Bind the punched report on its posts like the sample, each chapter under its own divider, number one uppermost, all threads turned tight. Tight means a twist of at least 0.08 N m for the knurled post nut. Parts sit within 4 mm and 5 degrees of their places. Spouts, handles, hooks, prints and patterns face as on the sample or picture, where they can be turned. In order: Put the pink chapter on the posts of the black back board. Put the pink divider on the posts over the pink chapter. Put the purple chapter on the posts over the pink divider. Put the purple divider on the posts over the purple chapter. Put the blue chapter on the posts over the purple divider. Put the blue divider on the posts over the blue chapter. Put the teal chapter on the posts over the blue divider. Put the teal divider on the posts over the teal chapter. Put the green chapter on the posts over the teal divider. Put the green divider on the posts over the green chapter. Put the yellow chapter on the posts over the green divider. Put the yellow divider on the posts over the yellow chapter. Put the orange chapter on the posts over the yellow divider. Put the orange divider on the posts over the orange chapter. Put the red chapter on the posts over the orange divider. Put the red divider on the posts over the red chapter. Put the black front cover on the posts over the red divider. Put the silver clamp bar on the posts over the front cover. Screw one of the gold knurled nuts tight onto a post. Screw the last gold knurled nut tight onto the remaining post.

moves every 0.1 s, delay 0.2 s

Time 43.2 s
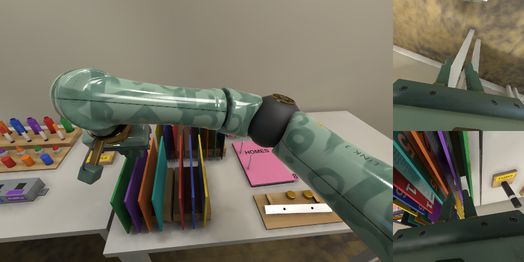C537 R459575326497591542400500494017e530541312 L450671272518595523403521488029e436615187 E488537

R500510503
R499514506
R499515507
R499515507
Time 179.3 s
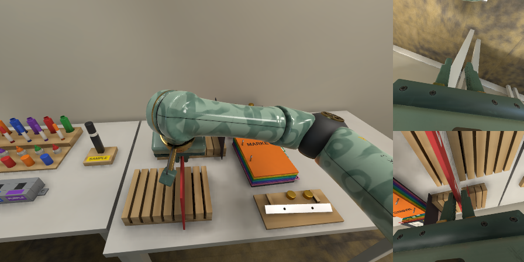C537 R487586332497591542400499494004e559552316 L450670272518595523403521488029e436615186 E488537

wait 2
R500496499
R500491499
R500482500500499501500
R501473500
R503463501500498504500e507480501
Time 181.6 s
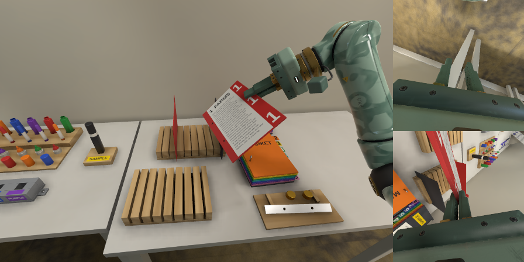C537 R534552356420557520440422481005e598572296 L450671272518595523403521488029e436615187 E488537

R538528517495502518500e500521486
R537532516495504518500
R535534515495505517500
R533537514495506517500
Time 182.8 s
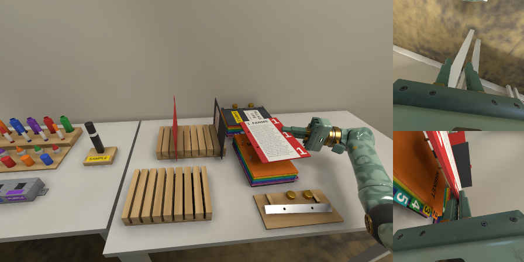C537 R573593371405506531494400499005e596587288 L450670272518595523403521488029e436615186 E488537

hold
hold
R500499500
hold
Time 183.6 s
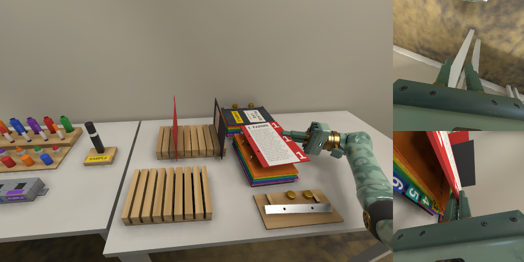C537 R573595370405506531493400499005e596587288 L450670272518595523403521488029e436615186 E488537

R489502498
R492503498500499501500
R495503499
R498503500
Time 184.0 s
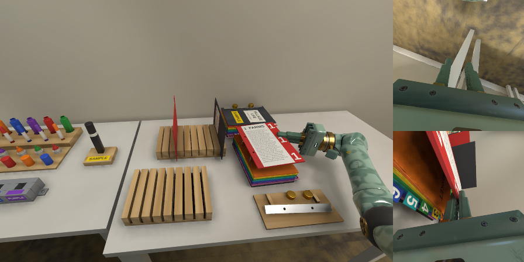C537 R569596370405506530494400499005e594590286 L450670272518595523403521488029e436615186 E488537

R499504500
R500504499
R500505499
R501506500
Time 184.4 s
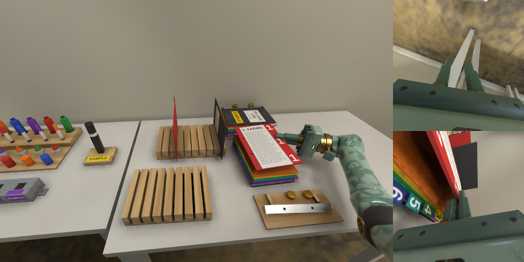C537 R569598370405505530494400499005e593590287 L450670272518595523403521488029e436615186 E488537

R500507500
hold
hold
hold
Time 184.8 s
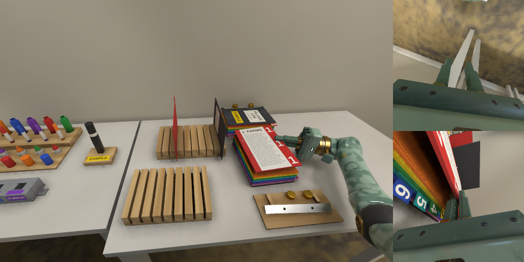C537 R569601370405505530494400499005e593590287 L450670272518596523403521488029e436615186 E488537

R500499499500500498500
R500500499500500496510
R500500500500500495507
R500500500500500496500e498501499
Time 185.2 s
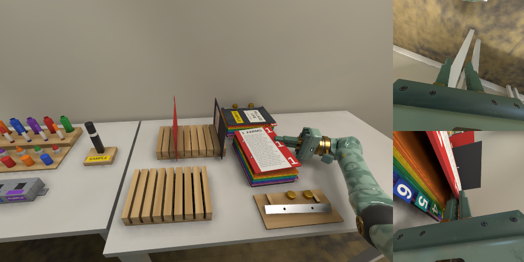C537 R569601370405508530491400499015e593590287 L450670272518596523403521488029e436615186 E488537

R500499499500500497500
hold
R505499498
R511499496
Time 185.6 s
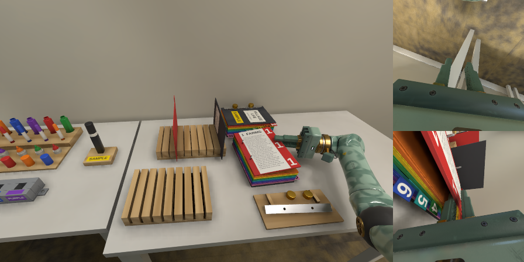C537 R569601370405513530486401499012e593590287 L450670272518595523403521488029e436615186 E488537

R518498494
R521496492500500498503
R514490492500499493500
R503485492500497488500
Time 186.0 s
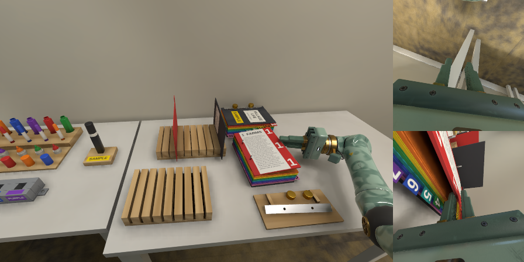C537 R575601368406513530486401499015e596588286 L450670272518595523403521488029e436615186 E488537

R487481492500496484500
R475478492500496482500
R467478491500496481500
R463479491501496481500e501497501
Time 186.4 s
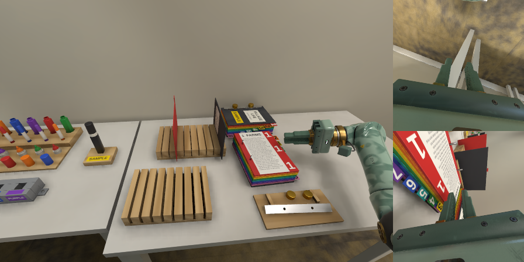C537 R571593365409533526465406498015e601588282 L450670272518596523403521488029e436615186 E488537

R460481492502496481500e498496506
R457482492503496482500e497493510
R455482491503496482500e496490514
R454483491504497481500e492487518
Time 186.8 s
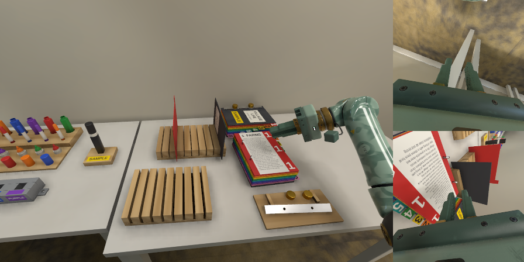C537 R555585361421557522441420494015e601586284 L450671272518596523403521488029e436615186 E488537

R452484492504497481500e488485522
R450485492505498482500e483483526
R449486493505499482500e477483528
R449487493505499482500e471480530
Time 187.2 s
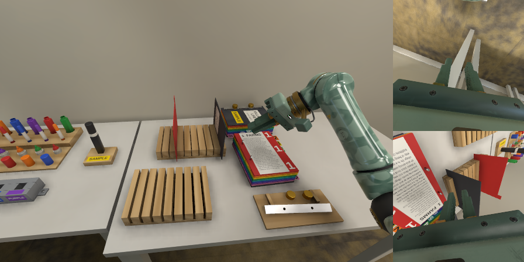C537 R535579358438575523422439487015e596580293 L450671272518596523403521488029e436615187 E488537

R448489494505500483500e466478530
R448491495506501483500e461477529
R448492496506502483500e456475527
R448493497505503484500e451473524
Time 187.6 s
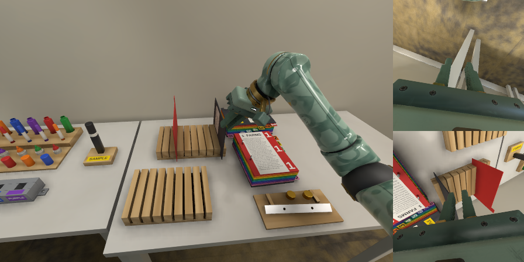C537 R513575356459586529409462484015e583571306 L450671272518596523403521488029e436615187 E488537

R447495498505504484500e446472520
R448497500505505484500e442472515
R452499501505505485500e443475508
R459500502504505487500e447479502
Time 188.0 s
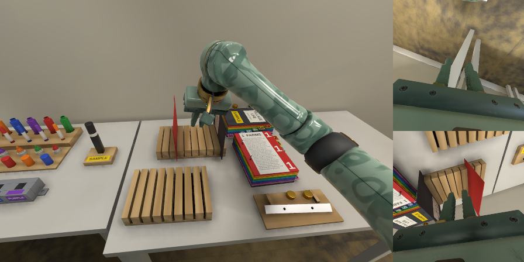C537 R492573356483591537402487487015e560559314 L450670272518596523403521488029e436615186 E488537

R471501501503504491500
R483502501502503495500
R493501501
hold
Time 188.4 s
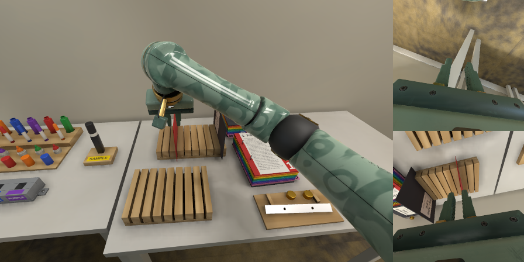C537 R479573357499591542400502493015e544552315 L450671272518595523403521488029e437615187 E488537

hold
hold
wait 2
R500500499
R500501500
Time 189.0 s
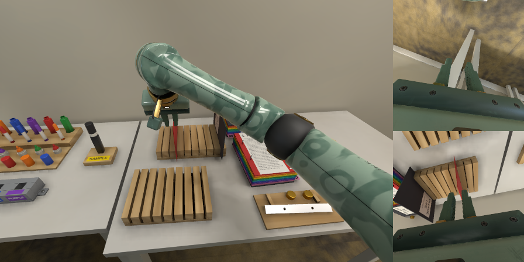C537 R478573357499591542400502493015e543552315 L450670272518595523403521488029e436615186 E488537

hold
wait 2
R500505502
R500512506
R500518509
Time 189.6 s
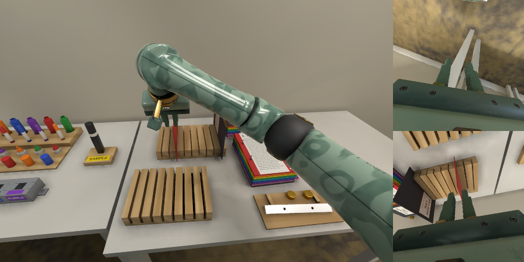C537 R478574357499591542400502493015e543553315 L450670272518595523403521488029e436615186 E488537

R500520510
R500520509
R500517508500500500500
R500513505
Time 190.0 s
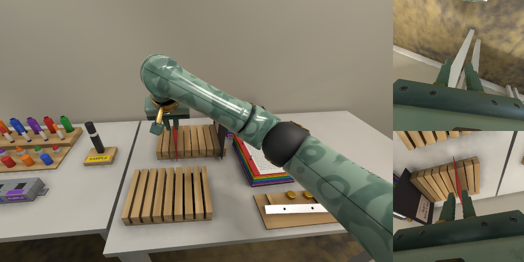C537 R478581361499591542400502494015e542558314 L450670272518595523403521488029e436615186 E488537

R500509503
hold
R500501501
hold
